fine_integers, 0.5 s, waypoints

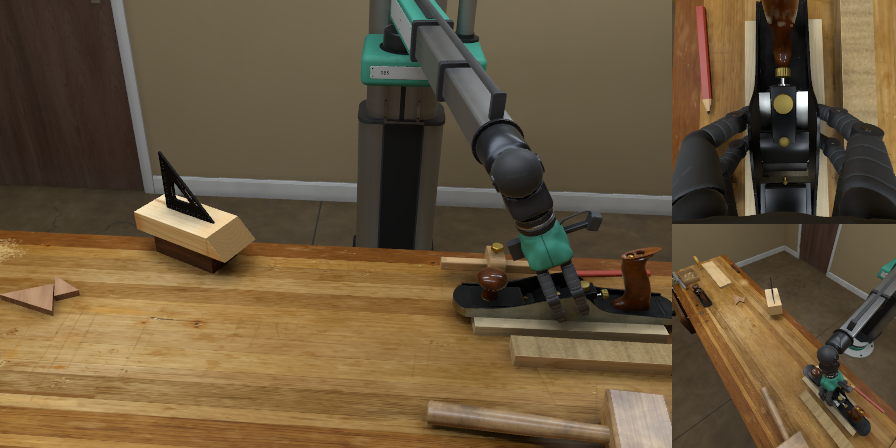R 1048 248 44, -1 45 -89, 100 2 0, 62, tips 18 -39 146, 18 39 147, -18 39 146, -18 -39 147. Camera 1891 -57 685, -85 -7 -53, -8 100 0
104850,24840,4367,-19393,-19807,-4608,6150,1822,-3856,14622,1842,3894,14660,-1842,3888,14644,-1842,-3860,14651

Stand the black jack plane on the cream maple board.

104887,24914,4919,-19389,-19784,-4582,4649,1837,-1404,13981,1842,40,13473,-1842,27,13451,-1842,-14,13460
